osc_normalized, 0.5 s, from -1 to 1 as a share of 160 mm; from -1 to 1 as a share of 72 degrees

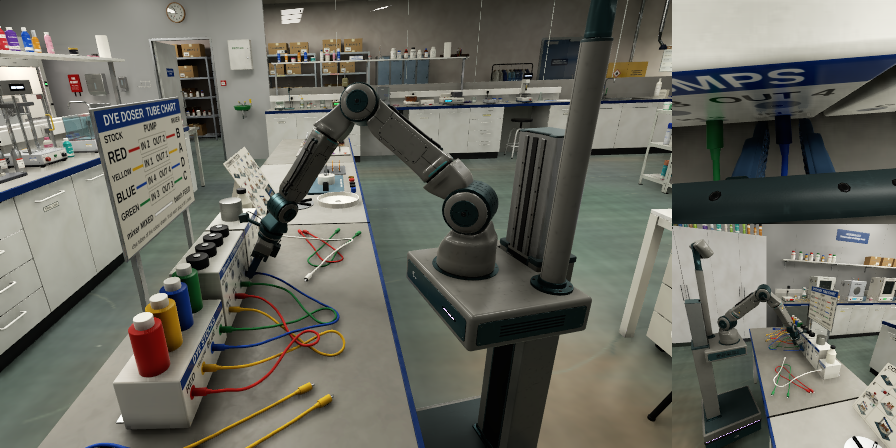R 609 -256 58, 47 -11 -87, -21 -98 1, 28. Base. Camera 581 835 599, -20 -91 -35, -97 22 -3

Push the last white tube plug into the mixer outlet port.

[-0.037, 0.012, 0.130, 0.002, 0.021, 0.017, 0.50, -0.002, 0.000, 0.000]
